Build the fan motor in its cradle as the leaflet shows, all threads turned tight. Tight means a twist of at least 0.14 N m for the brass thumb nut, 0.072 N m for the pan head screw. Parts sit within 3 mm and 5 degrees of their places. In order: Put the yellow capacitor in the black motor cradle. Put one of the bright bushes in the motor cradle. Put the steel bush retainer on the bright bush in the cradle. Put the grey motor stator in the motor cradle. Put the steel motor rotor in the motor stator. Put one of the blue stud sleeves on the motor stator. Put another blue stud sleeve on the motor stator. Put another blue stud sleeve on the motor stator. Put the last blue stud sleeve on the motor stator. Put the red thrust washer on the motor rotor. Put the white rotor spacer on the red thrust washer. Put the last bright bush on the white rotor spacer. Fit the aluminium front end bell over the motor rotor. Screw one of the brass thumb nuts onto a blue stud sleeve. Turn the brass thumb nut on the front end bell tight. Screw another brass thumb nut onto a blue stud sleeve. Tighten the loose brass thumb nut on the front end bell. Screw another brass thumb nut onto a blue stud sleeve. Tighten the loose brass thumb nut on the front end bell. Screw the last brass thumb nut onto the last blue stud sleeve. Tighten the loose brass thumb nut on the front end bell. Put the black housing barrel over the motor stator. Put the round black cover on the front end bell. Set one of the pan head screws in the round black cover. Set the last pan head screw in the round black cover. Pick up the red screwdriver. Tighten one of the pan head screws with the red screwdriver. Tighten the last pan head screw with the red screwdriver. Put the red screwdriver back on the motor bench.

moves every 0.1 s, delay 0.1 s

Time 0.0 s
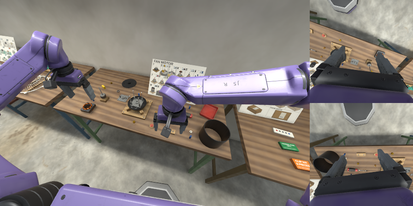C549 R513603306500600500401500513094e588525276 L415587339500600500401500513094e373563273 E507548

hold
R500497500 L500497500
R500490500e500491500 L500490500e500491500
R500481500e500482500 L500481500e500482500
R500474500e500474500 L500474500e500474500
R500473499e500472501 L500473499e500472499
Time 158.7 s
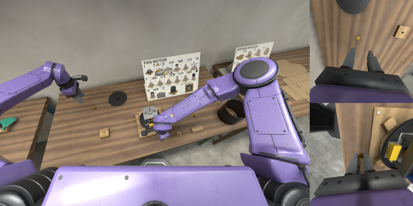C558 R506659297499600500447500585017e571554308 L386635346500600501525501403038e370562266 E500557

R494441527500434499500
R494443528500432500500
R494447527500432500500
R494453527500431500500
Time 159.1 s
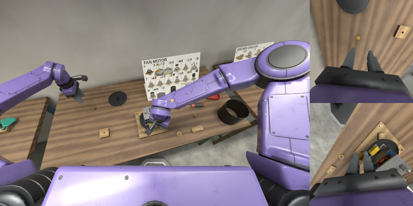C558 R505642305500600500406500533017e573540303 L386636346500600501525501403038e370562266 E500557

R494461528500431500500
R494469527500432500500
R495477527500434500500
R495490523500443500500
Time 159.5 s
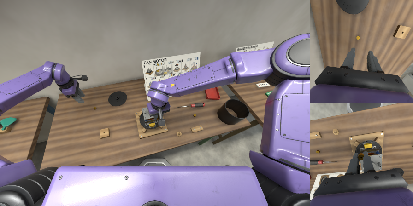C558 R503630313499600500407500463017e576535300 L386635346500600501525501403038e370562266 E500557

R497506517500457500500
R498515511500472500500
R499514506
R500508502501493500500
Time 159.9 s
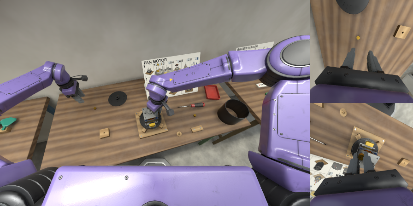C558 R502630319500600500433499426017e575537301 L386635346500600501525501403038e370562266 E500557

hold
hold
R500500500
hold
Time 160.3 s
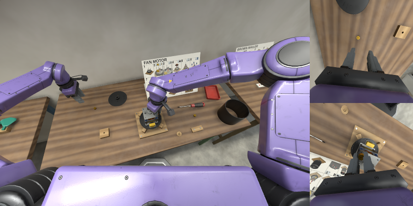C558 R502632319500600500436500423017e574538302 L386635346500600501525501403038e370562266 E500557

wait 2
R500501501499500500500
R500503501
R500505501
R500506501
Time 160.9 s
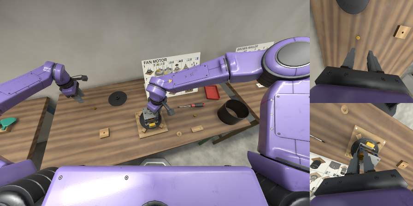C558 R502632319500600500436500423017e574538302 L386635346500600501525501403038e370562266 E500557

R500507501
R500507500
R500506500
R500506499
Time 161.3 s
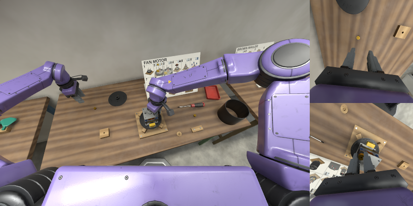C558 R501634320500600499436499423017e573539303 L386635346500600501525501403038e370562266 E500557

hold
hold
hold
hold
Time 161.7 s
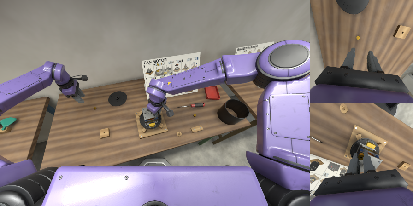C558 R501636319500600500436499423017e573540303 L386635346500600501525501403038e370562266 E500557

hold
R500502500
R500503500500504500500
R501503500500523500500
R500502500500545500500
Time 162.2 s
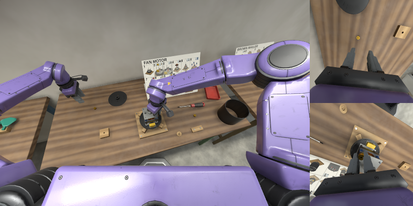C558 R501636319500600500435500424017e573540303 L386635346500600501525501403038e370562266 E500557

R500502500500564500500
R500502500500574500500
R500502500500578500500e499500500
R500502500500579500500
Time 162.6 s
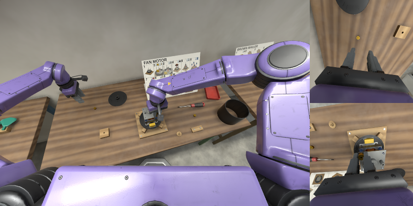C558 R501636320500600500403500477017e573541304 L386635346500600501525501403038e370562266 E500557

R500502500500580500500
R499502500500580500500
R499502500500580500500
R499502500500580500500e498499500
